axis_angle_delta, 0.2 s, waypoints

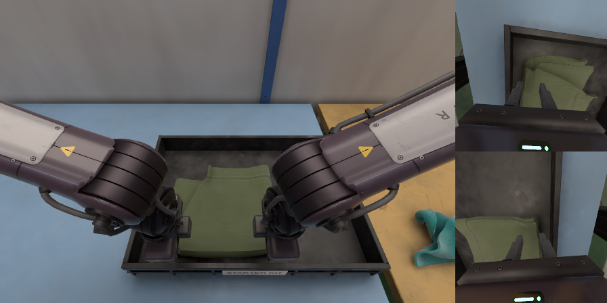R 310 -92 89, 13 0 -99, -99 -1 -13, 34. L 308 113 88, 14 0 -99, 99 1 14, 34. Base. Head 0 49. Camera 133 0 578, 66 0 -75, 0 -100 0

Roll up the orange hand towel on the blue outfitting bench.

right position: 0.5 -0.1 1.5; rotation: -0.05 1.00 0.01 2.0
left position: 0.5 0.2 1.6; rotation: -0.01 1.00 -0.02 1.7
base: 0.0 0.0 0.0
